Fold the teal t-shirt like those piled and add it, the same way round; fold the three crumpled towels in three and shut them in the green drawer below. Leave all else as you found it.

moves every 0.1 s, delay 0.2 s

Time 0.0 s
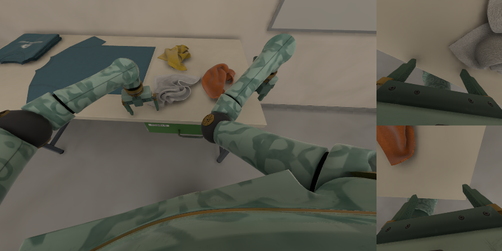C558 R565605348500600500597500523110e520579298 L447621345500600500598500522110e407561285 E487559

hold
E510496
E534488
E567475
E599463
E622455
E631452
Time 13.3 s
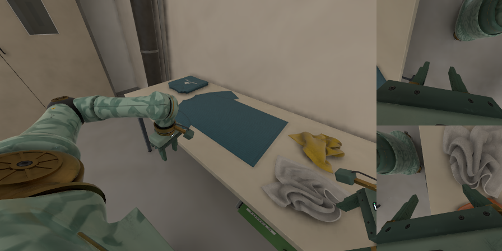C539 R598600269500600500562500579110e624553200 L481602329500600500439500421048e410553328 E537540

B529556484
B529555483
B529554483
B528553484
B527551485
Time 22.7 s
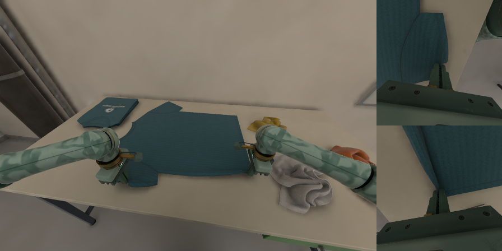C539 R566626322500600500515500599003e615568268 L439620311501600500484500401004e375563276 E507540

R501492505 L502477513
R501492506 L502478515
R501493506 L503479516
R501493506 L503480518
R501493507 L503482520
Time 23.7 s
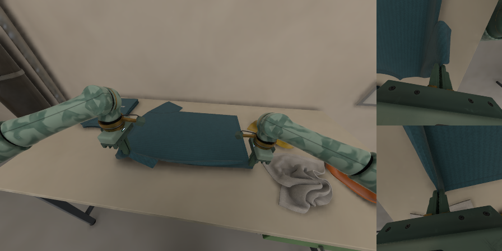C539 R567617329500600500515500599003e613564272 L441596329500600500484500401004e383554289 E507540

R501496510 L503489526
R502496509 L504491527
R502497509 L504493526
R501497509 L504494524
R501498507 L503496521
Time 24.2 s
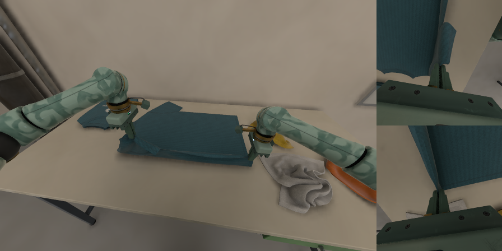C539 R568615334500600500515500599003e611563275 L443590343500600499484499401004e391551297 E507540

R502499506 L502497517
R501499504 L502498512
R500499503 L501499508
L500499504
R500499500
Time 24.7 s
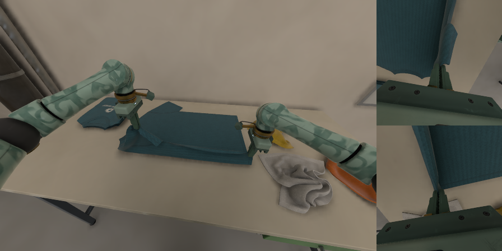C539 R569614338500600500515500599003e608562277 L445588354500600499484499401004e398550302 E507540

hold
hold
L500500500
hold
hold
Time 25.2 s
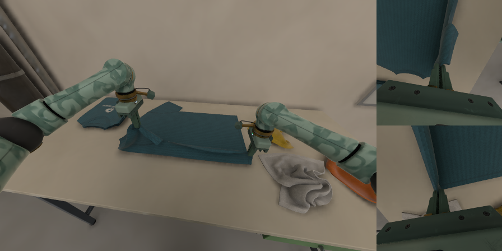C539 R569614339500600500515500599003e608562278 L445588355500600500484500401004e399550303 E507540

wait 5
L500499499
R499500498 L500499497 B501500500
R499500496 L499499495 B503500499
R499499495 L498500494 B505500498
R498499494 L498500493 B507501498
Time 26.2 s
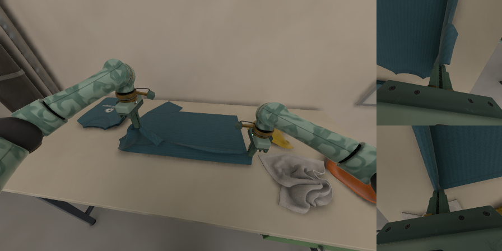C539 R569614338500600500515500599003e608562277 L445588355500600500485500401004e398550302 E507540

R497500493 L497500491500499500500e493504495 B508501498
R497500491499499500500 L496500488 B510501497
R497500490 L496500487 B511501497
R497499489500499500500 L496499486 B512501497
R496499488 L496499485499499500500 B513501496
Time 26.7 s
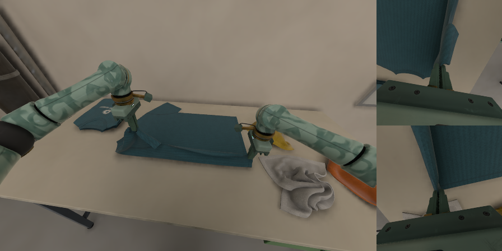C539 R568614334500600500514500599003e610562276 L444588350500600500485500401004e395551299 E507540

R496499487500499500500 L495499483 B514501496
R496500487 L495500483500499500500 B515501496
R495500486 L495500482500499500500 B516501496
R495499486500499500500 L495499482 B516501495
R495499485 L495499481500499500500 B516501495
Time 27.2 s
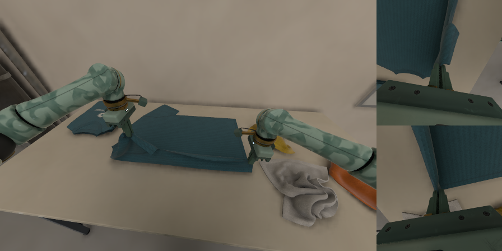C539 R565614328500600500513500599003e612562273 L441588341500600500487500401004e388550294 E507540

R495500485499499500500 L495500481 B517501495
R496500486499499500500 L495500481499499500500 B517501495
R496499487500499500500 L495500482 B516501496
R496499486500499500500 L495499483500499500500 B515501496
R496499486500499500500 L495499483 B514501496
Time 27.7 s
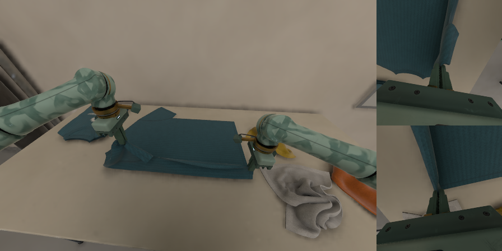C539 R563614320500600500511500599003e615562270 L438588331500600500489500401004e382549288 E507540

R496500487 L496499484 B513501496
R497500489 L497500486499499500500 B513501496
R497499490500499500500 L497500487 B512501497
R497499491 L497499488 B510501497
R497499492 L497499489 B508501498
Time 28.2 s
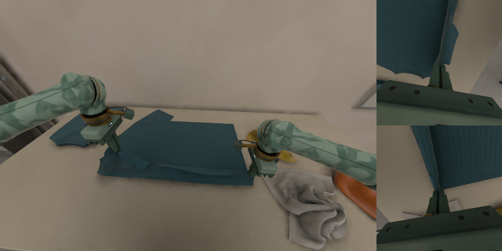C539 R561614314500600500510500599003e617562268 L436588323500600500491500400004e377548283 E507540

R498499493 L498499491 B507500498
R499500495 L499500494500499500500 B505500498
R500500497 L500500496 B504500499
R500499498500499500500 L499499497
hold
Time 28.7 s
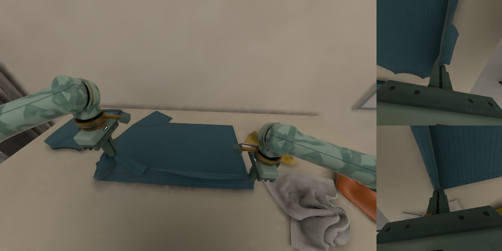C539 R560614310500600500509500600003e618561267 L435588319500600500492500400004e375547280 E507540

hold
R500500499
hold
hold
hold
hold
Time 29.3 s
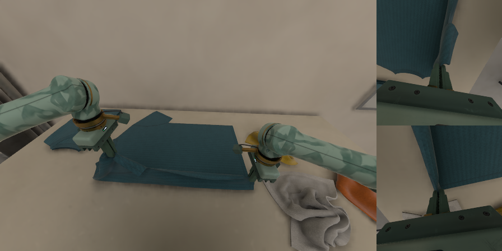C539 R560614310500600500508500600003e618561268 L435588318500600500492500400004e375547280 E507540

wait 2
R500498501 L501498504
R501496502499500500500 L503497508
R501497504 L503498512499500501500
R501499505498500501500 L502500515498500501500
R501500506497500501500 L501501519498500500500
R501500507497500500500 L501502523498501500500
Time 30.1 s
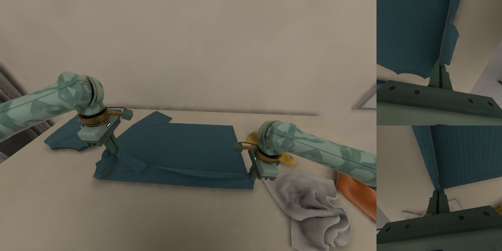C539 R560613312500600499508501600003e618561268 L436587323500600498492498400004e377547283 E507540

R500500508497500500500 L502504525497500500500
R501501509497500500500 L502505526497500500500
R501502509497500500500 L502507526497500500500
R501502508497500500500 L502509525497500501500
R501503508497500500500 L502511524498500501500
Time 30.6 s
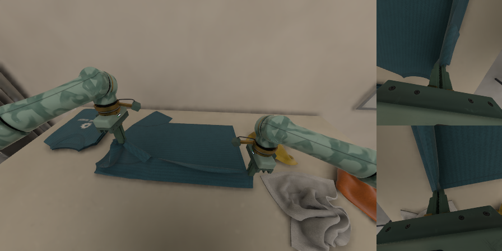C539 R560613315499600493508507599003e615560271 L436589334500600493491493401004e384548291 E507540

R501504508497500500500 L502512524498500500500
R501504507497500500500 L502513522497500500500
R500504507497500500500 L502514521497500500500
R501505506497500501500 L501516520498500500500
R501505506497500501500 L501518518498500501500
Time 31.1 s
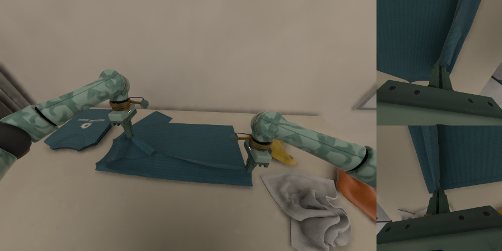C539 R561616320499599486508514599003e611561275 L438596349499599485492485401004e394552299 E507540

R500505505496500500500 L501519516497500501500
R500506505496500500500 L501520515497501500500
R501507504497500500500 L501521514497500500500
R501507503497500500500 L501521512497500501500
R500506503497501500500 L501522510497500501500
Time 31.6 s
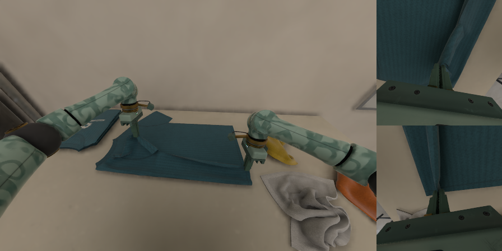C539 R561619324498598479508521598003e608562278 L438607358499598479491479403003e405556305 E507540

R500506502497500500500 L501523508498500500500
R500507501497500500500 L500523505498500500500
R500507500497500500500 L500520503498500500500
R500506500497500500500 L501517502498500501500
R500504500 L500515501498500501500
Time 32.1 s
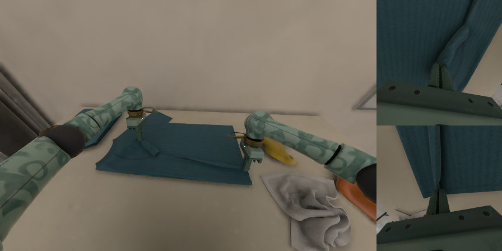C539 R561623325498596474509526596003e604564280 L439619363498596474492474404003e416561308 E507540

R500503499498500500500 L499511500
R500502499 L500507499499500500500
R500501499 L500503499
hold
L500500500
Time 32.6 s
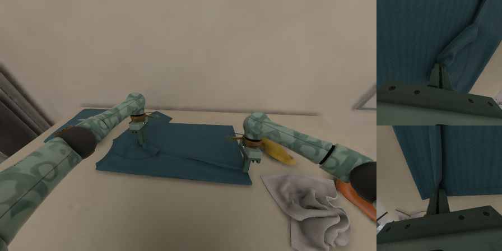C539 R561625325498596471508530595003e602565281 L439625363498596471492471405003e423563309 E507540

hold
hold
hold
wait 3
R500499499 L499496498
L499492496
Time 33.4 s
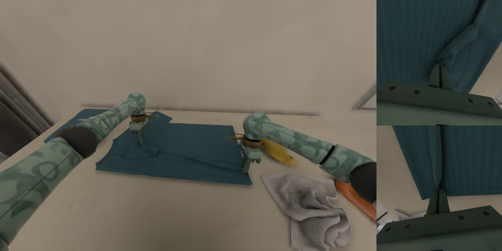C539 R561625325498596471508529595003e602565281 L439626363497596471492471405003e424563310 E507540

R499498498 L499488495
R499497498 L499486494
R500497498 L499486493
R500497498 L498489492
L499492492
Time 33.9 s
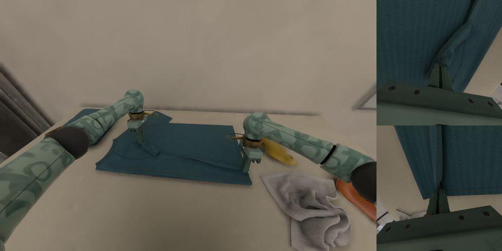C539 R561624325498596471509529595003e603565281 L438620361497596471492471405003e419563308 E507540

R500499498 L499496492
L499499493499500500500
L500502493
R500500498 L499505493
R500501498 L499508492
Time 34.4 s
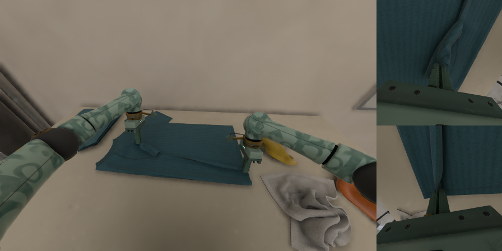C539 R561624324498596471508529595003e603564281 L438618358497596471492471405003e413562307 E507540

R500502498 L500511493
R500503499 L500513494
R500503499 L499511495
R500502499 L499508497
L500504498
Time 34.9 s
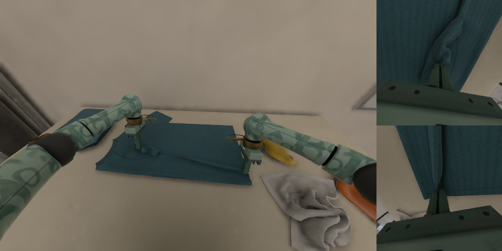C539 R561625324498596471508529595003e603565280 L438624354497595470492470405003e410565304 E507540

hold
hold
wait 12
R500499499 L500495498501500500500
R500498499501500500500 L500490497
R500497499502500500500 L499484494502500499500
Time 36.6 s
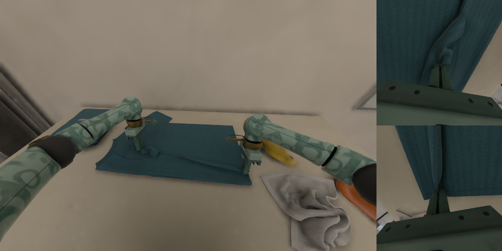C539 R561625323498596471508529595003e603565280 L438625354497596470492470405003e409567304 E507540

R500496498503500500500 L499480492504500499500
R500495498504500500500 L499476489505500500500
R500494497505500500500 L499474486505500500500e478492489
R500494497505500500500 L498474483505500499500
R500494496505500500500 L498475481506500499500
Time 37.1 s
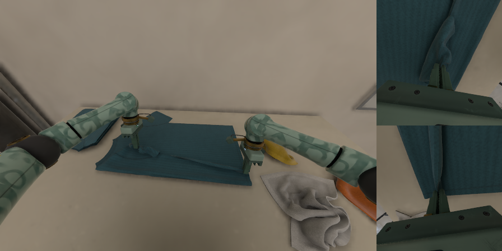C539 R561624323498597474508526596003e605565279 L437618351498597476492476403003e401563301 E507540

R500494496504500500500 L498477481506500499500
R500494495505500500500 L499480479506500499500
R499493495505500500500 L498483477505500500500
R499493494505500500500 L498485475504500500500
R500494493506500500500 L498486472503500499500
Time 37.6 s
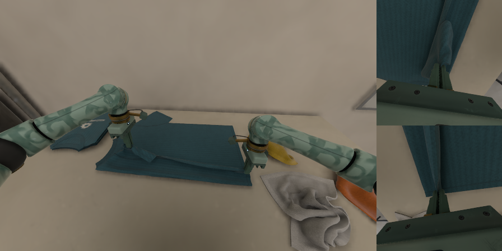C539 R561621321498599484508516598003e610564275 L436604341499599489492489401003e388558293 E507540

R500494493506500499500 L498487470503500499500
R499494492506500499500 L497489469503500500500
R499495492505500500500 L497492469503500500500
R500497492504500500500 L498496469502500499500
R500498492503500500500 L498499470501501500500
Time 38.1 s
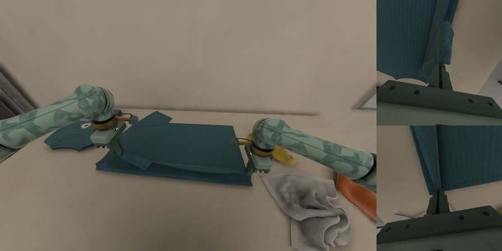C539 R561618318499600495508505600003e614563271 L435597326500600497491497400003e378553284 E507540

R499498491 L497503471
R499498491 L497507471500500500500
R499498492 L498510472
R500498492 L498512473
R500499493 L498512478
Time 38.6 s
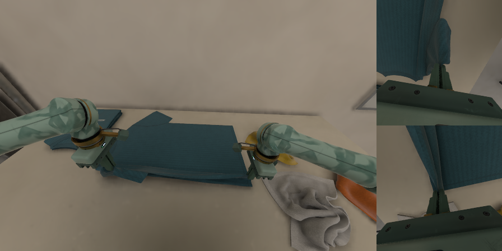C539 R560616313499600500509500600003e617562268 L433597309500600500491500400003e371550274 E507540

R500500494 L499510482
R500500496 L499509486
R500499497 L499507490
hold
L500500498
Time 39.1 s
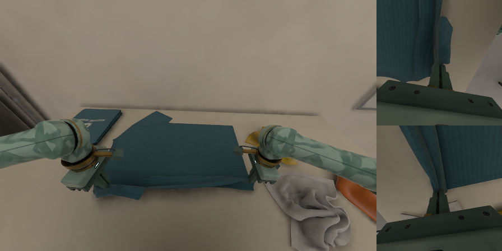C539 R560616310499600500509501600003e618562267 L433603298500600500491500400003e367550267 E507540

R500500500
L500500500
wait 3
R500500499501500499500
hold
R500499500
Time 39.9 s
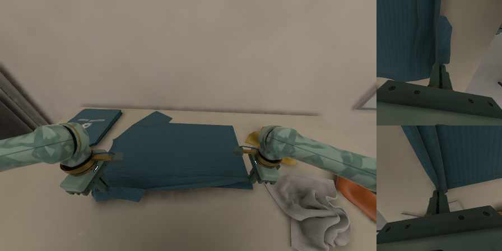C539 R560616310499600499509501600003e619562267 L432604297500600499491499400003e367550266 E507540

hold
hold
hold
R500500500 L500497503
R500500501 L500495507
R500501503 L501494511
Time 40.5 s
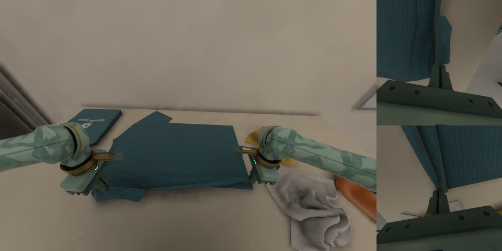C539 R560616310500600500509500600003e618562267 L432604297500600499491499400003e367550266 E507540

R500501504 L501493514501500500500
R500501505 L501493518
R500501506 L501493521
R501501506 L502493524
R501502507 L502494526
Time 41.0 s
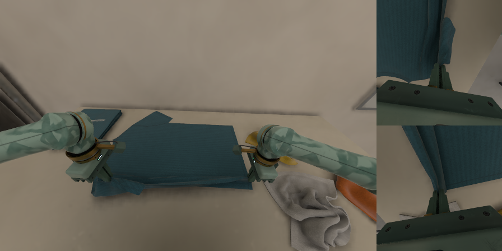C539 R560617312500600500509500600003e618562268 L433601305500600500491500400003e369551270 E507540

R500502507 L502496526
R500502507 L501498525
R501502506499500500500 L501501525499500500500
R501503506497500500500 L502504525497499500500
R500503506495500500500 L503508525496500501500
